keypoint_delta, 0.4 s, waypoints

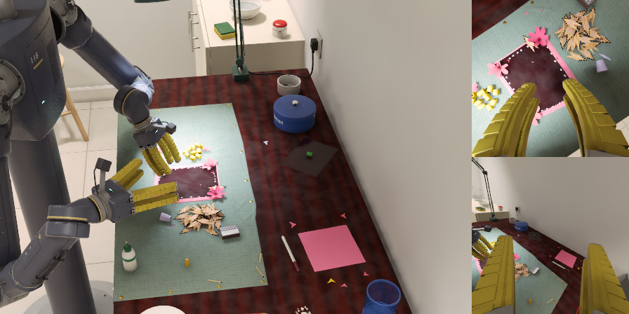R -184 951 1108, 73 7 68, 68 -10 -72, 110. L -212 1237 1492, 42 89 -17, -37 0 -93, 44. Camera 1324, 0 63 78, 100 1 0

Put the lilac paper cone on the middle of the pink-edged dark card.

R500500500 L461505401513496508503496502
